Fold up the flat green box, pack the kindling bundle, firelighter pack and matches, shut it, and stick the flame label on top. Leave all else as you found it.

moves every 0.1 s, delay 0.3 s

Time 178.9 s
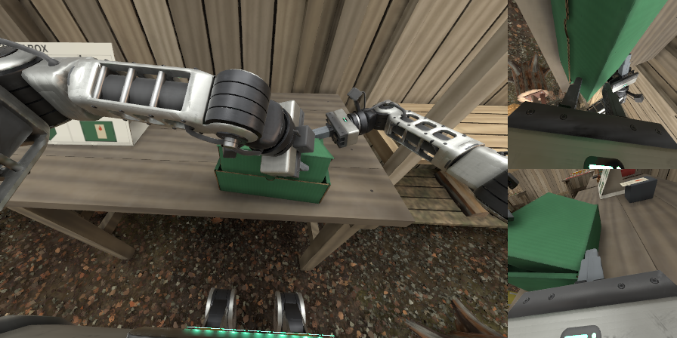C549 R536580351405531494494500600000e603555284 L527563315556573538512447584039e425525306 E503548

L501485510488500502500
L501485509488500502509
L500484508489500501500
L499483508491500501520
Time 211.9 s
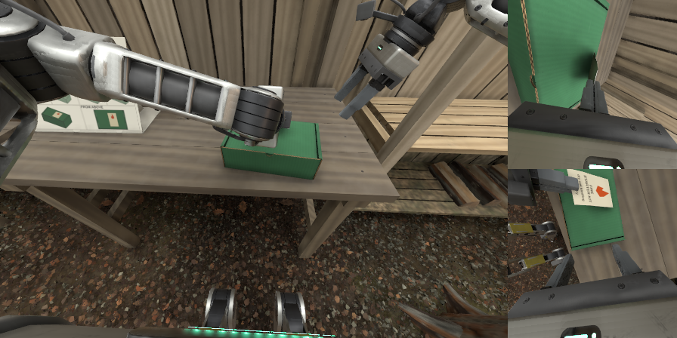C549 R550551343460591507517500598072e610523281 L513564346521554582509416553000e432517307 E503548

L499517494501500499500
L499517496501500500514
L499509498501500500500
R497501501500500499500 L500500498
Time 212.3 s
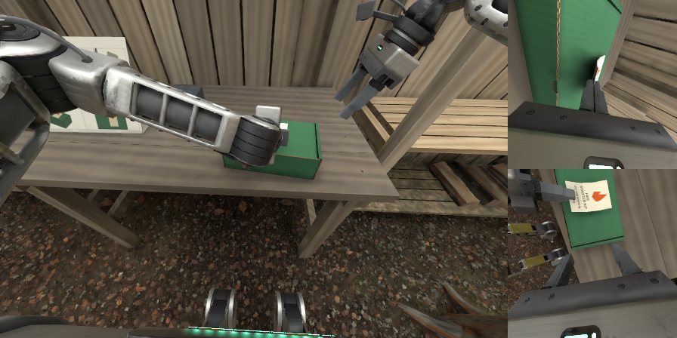C549 R550551343460591507517500598072e610523281 L512572343522552583509415551004e432521308 E503548

R481508505500500497500 L500495498
R464516509500500496500 L499493496
R457519511499500495500 L497492491
R457519511500500495500 L496489484e501488498
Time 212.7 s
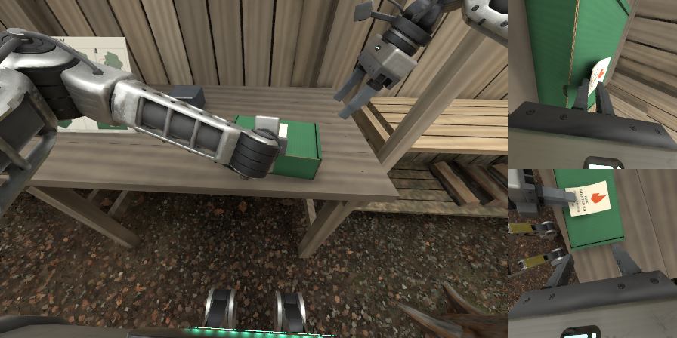C548 R547553344462592507517499598072e608523284 L512573342522551583509414551014e432522308 E503548

R457519511500500495500 L495483479e501486497
R457519510500500495500 L492478478500500500518
R456519510500500495500e462499519 L475473488
R459517510501500496500e463499516 L458468498500500500532
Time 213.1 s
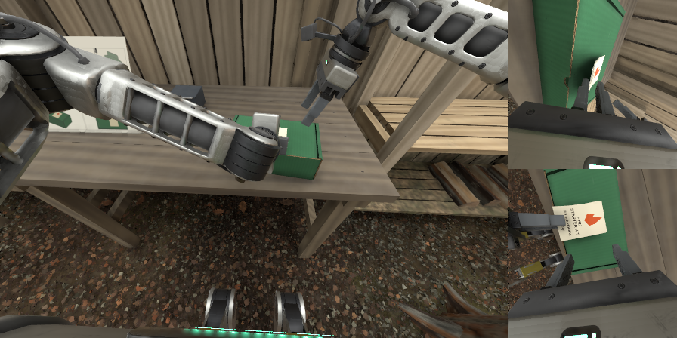C549 R527561348469595507517499599072e594524294 L511567335522551583509414551014e432518307 E503548

R475510506501500497500 L450467502
L453469502
R501499501 L472481501
L492494501
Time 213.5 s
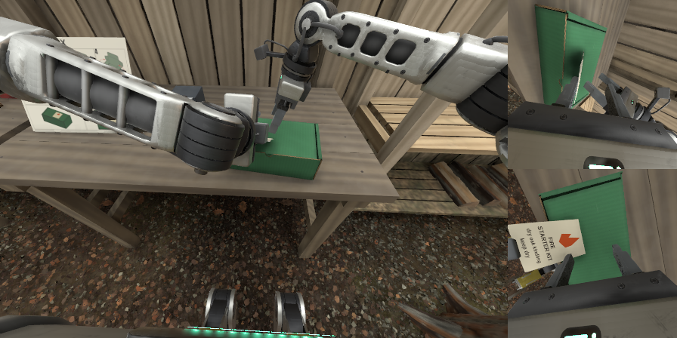C549 R511569352475597507517497599072e579524301 L492553332522551583509414551050e414511299 E503548

R500500500 L500500501
hold
L500500500
R500506500
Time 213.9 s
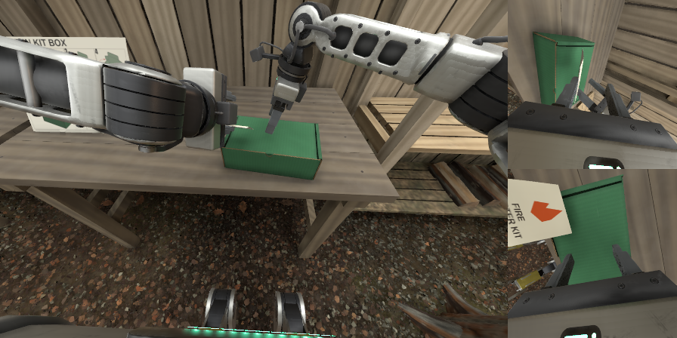C549 R511569352475597507517497599072e579524301 L487550332522552583509414551050e404509293 E503548

R500515500
R500518500
R500516500
R501512500
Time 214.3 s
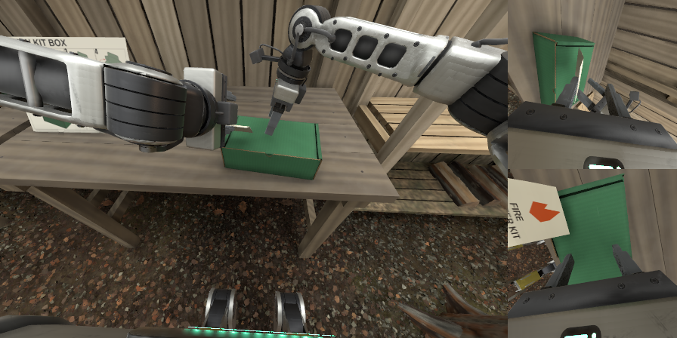C549 R511571352475597507517497599072e579526301 L488550333522551583509414551050e405509294 E503548

R501509500
R500505500
hold
R500499500
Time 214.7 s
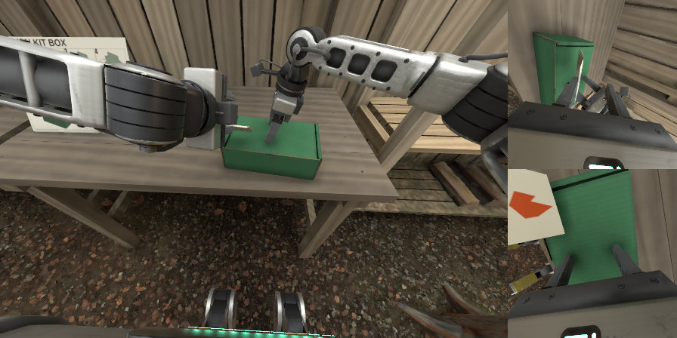C549 R512577352475597507517497599071e580528301 L488550333522551583509414551050e405509294 E503548

R500494500500500500460
R499490500500500500460
R499492500500500500460
R500499500
R500504500
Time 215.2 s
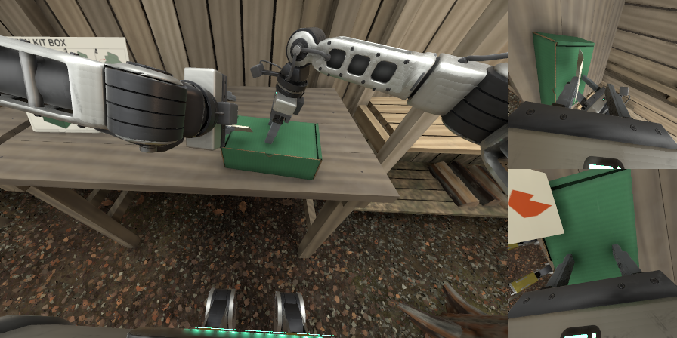C549 R512575352475597507517497599043e580527301 L488550333522552583509414551050e405510294 E503548

R500507500
R500509500
R500508500
hold
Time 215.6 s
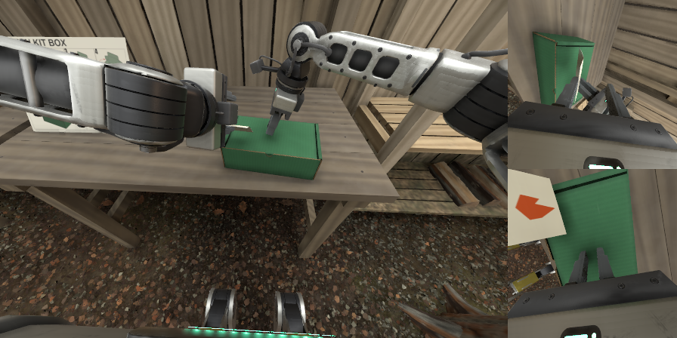C549 R511575352475597507517497599018e580528301 L488550333522551583509414551050e405509294 E503548

hold
R501499500499500500534
R506481499
R514462497500500502539
